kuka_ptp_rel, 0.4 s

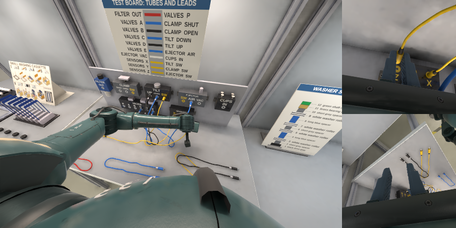R joints 120 118 -101 122 106 -97 -52, 261 -437 281, 19 34 -92, -88 47 -1, 28. L joints 59 20 -87 93 26 -75 80, 530 37 71, 58 0 -82, 0 100 0, 11. Torso joints 500. Base. Head 15 45. Camera 108 21 590, 68 18 -71, 26 -97 0

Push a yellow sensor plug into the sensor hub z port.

R: PTP_REL {A1 -0.01, A2 -0.01, A3 -0.09, A4 0.01, A5 -0.05, A6 0.07, A7 -0.01}
L: PTP_REL {A1 0.23, A2 -1.26, A3 0.54, A4 -4.34, A5 0.75, A6 2.46, A7 -2.03}
L: GRIP(0.5)
